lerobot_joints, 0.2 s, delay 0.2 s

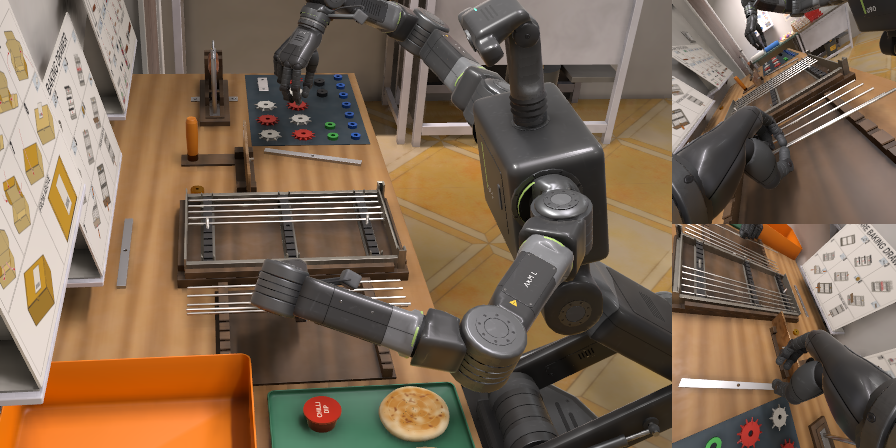R joints 125 76 -82 102 115 -81 -19, 473 -332 971, 0 0 -100, 63 77 0, 22, tips 15 28 124, 24 65 125, 6 65 125, -10 40 66, -21 40 59. L joints 93 57 -68 78 133 -89 -63, 516 257 861, -16 -26 -95, -1 97 -26, 0, tips 18 -37 106, 19 -52 107, 6 -44 68, -10 -40 60, -21 -39 55. Torso joints 130. Base. Camera 639 1454 1803, -12 -83 -54, -99 11 5
{"right_j1.pos": 125.5, "right_j2.pos": 76.1, "right_j3.pos": -82.2, "right_j4.pos": 102.2, "right_j5.pos": 114.7, "right_j6.pos": -81.3, "right_j7.pos": -19.4, "right_grip.pos": 23, "right_thumb_x.pos": 15.0, "right_thumb_y.pos": 28.4, "right_thumb_z.pos": 123.9, "right_index_x.pos": 24.2, "right_index_y.pos": 65.1, "right_index_z.pos": 125.1, "right_middle_x.pos": 6.2, "right_middle_y.pos": 65.3, "right_middle_z.pos": 125.0, "right_ring_x.pos": -9.9, "right_ring_y.pos": 40.5, "right_ring_z.pos": 65.9, "right_little_x.pos": -21.1, "right_little_y.pos": 39.5, "right_little_z.pos": 59.4, "left_j1.pos": 93.2, "left_j2.pos": 56.9, "left_j3.pos": -67.6, "left_j4.pos": 78.4, "left_j5.pos": 133.0, "left_j6.pos": -88.7, "left_j7.pos": -63.2, "left_grip.pos": 0, "left_thumb_x.pos": 17.9, "left_thumb_y.pos": -37.4, "left_thumb_z.pos": 105.7, "left_index_x.pos": 19.3, "left_index_y.pos": -52.3, "left_index_z.pos": 107.4, "left_middle_x.pos": 6.4, "left_middle_y.pos": -43.6, "left_middle_z.pos": 67.6, "left_ring_x.pos": -9.7, "left_ring_y.pos": -40.3, "left_ring_z.pos": 60.1, "left_little_x.pos": -21.1, "left_little_y.pos": -39.4, "left_little_z.pos": 54.7, "t1.pos": 129.6, "forward.pos": 0.0, "left.pos": 0.0, "turn_left.pos": 0.0}

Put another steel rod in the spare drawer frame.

{"right_j1.pos": 125.5, "right_j2.pos": 76.1, "right_j3.pos": -82.1, "right_j4.pos": 102.1, "right_j5.pos": 114.7, "right_j6.pos": -81.4, "right_j7.pos": -19.4, "right_grip.pos": 23, "right_thumb_x.pos": 14.8, "right_thumb_y.pos": 28.4, "right_thumb_z.pos": 123.9, "right_index_x.pos": 24.2, "right_index_y.pos": 65.1, "right_index_z.pos": 125.0, "right_middle_x.pos": 6.2, "right_middle_y.pos": 65.3, "right_middle_z.pos": 124.9, "right_ring_x.pos": -10.0, "right_ring_y.pos": 40.6, "right_ring_z.pos": 65.2, "right_little_x.pos": -21.6, "right_little_y.pos": 39.4, "right_little_z.pos": 58.9, "left_j1.pos": 98.8, "left_j2.pos": 53.8, "left_j3.pos": -67.3, "left_j4.pos": 80.9, "left_j5.pos": 131.5, "left_j6.pos": -88.8, "left_j7.pos": -54.8, "left_grip.pos": 0, "left_thumb_x.pos": 18.4, "left_thumb_y.pos": -41.1, "left_thumb_z.pos": 104.3, "left_index_x.pos": 19.3, "left_index_y.pos": -48.7, "left_index_z.pos": 105.1, "left_middle_x.pos": 6.4, "left_middle_y.pos": -43.7, "left_middle_z.pos": 63.6, "left_ring_x.pos": -9.7, "left_ring_y.pos": -41.3, "left_ring_z.pos": 56.5, "left_little_x.pos": -21.2, "left_little_y.pos": -40.4, "left_little_z.pos": 52.1, "t1.pos": 129.2, "forward.pos": 0.0, "left.pos": -0.1, "turn_left.pos": 0.0}
